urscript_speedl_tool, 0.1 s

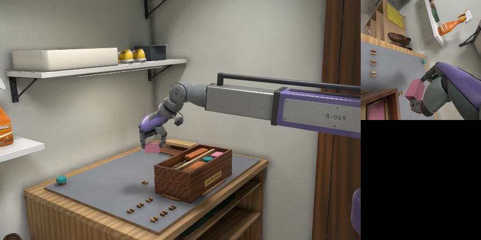R -112 344 1131, -1 92 39, -100 0 -4, 24, tips 15 16 122, 16 76 123, 7 33 70, -8 28 64, -17 31 56. Base. Camera 535, -1 22 98, 100 3 0

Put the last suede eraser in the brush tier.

speedl(in_tool([0.005, -0.048, 0.004, -0.26, 0.02, -0.62]), a=5)
rq_move(232)
set_thumb([0.000, 0.000, 0.000])
set_index([0.000, 0.000, 0.000])
set_middle([0.000, 0.000, 0.000])
set_ring([0.000, 0.000, 0.000])
set_little([0.000, 0.000, 0.000])
set_base([0.000, 0.000, 0.00])
